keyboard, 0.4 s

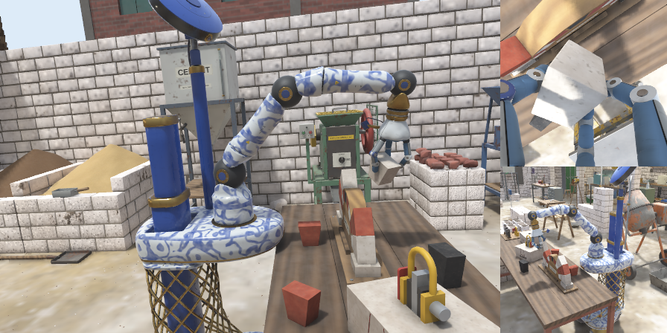R 409 239 1065, -9 98 18, 94 2 35, 39, tips 0 -48 147, 13 12 142, -13 12 142. Base. Camera 524, -2 19 98, 100 8 0

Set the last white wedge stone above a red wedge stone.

> a53 s39 i7 e15 j2 x15
